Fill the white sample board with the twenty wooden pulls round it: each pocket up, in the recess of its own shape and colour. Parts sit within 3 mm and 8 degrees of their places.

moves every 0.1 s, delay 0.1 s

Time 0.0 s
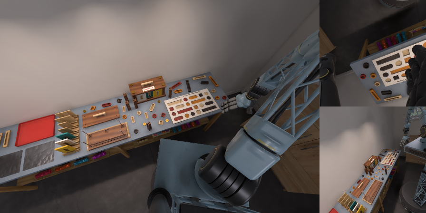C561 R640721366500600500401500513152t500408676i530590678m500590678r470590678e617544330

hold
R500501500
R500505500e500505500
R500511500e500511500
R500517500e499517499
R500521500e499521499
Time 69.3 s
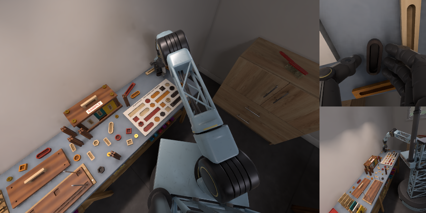C561 R501731466500600500454500589046t500464676i530533678m500534678r470533678e513596371

hold
hold
hold
Rt500503500i500497500m500496500r500496500
Rt500504500i500496500m500495500r500495500
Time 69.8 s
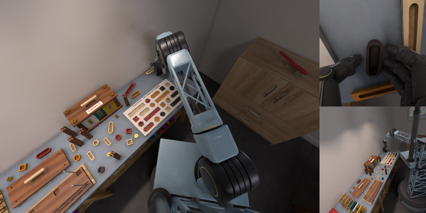C561 R501732466500600500454500589046t500464676i530533678m500534678r470533678e513597371

Rt500504500i500496500m500495500r500495500
Rt500504500i500496500m500495500r500495500
Rt500504500i500496500m500495500r500495500
Rt500504500i500496500m500495500r500495500
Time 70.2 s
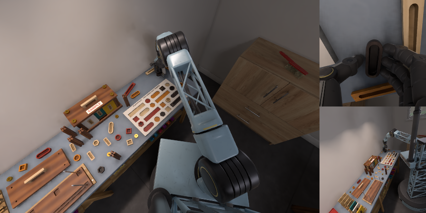C561 R501732466500600500454500589036t500468676i530528678m500528678r470528678e513597371

Rt500504500i500496500m500495500r500495500
Rt500504500i500496500m500495500r500495500
Rt500499500i500496500m500499500r500499500
Rt500502499i500499500m500499499r500499499
Rt500506498i500499499m500497499r500497499
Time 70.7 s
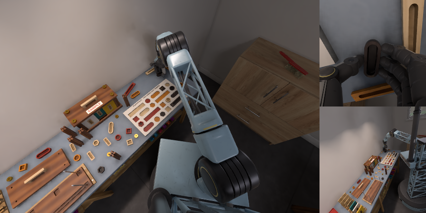C561 R501732466500600500454500589030t500470676i530525678m500524679r470523679e513597371

Rt500511497i500498499m500495498r500495498
R500494500i500497499
R500485499i500496499
R503477493501499500500
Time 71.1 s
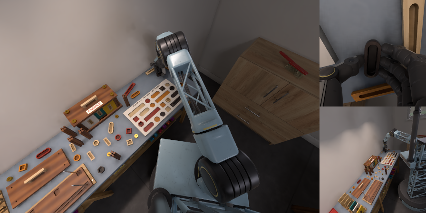C561 R501732466500600500454500589029t500472675i530525678m500524678r470523678e513597371

R509477483500498500500
R516480470500495500500
R523482457500493500500e506450483
R527484447500491500500
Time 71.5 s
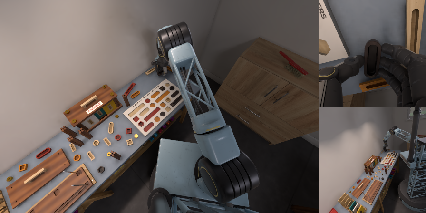C561 R505724460500600501451500587029t500472675i530525678m500524678r470523678e514584368

R529486441499491500500
R531492440499490500500
R531497439499490499500
R530502440499490499500
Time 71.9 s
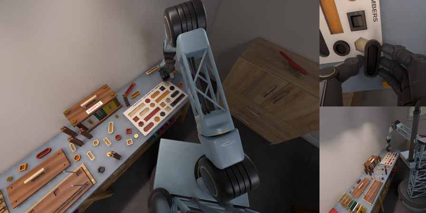C561 R516718438499600501440499580029t500472675i530525678m500524678r470523678e520563360

R529505443499491499500
R526509451499492500500
R520510461499494500500
R513512475498496500500
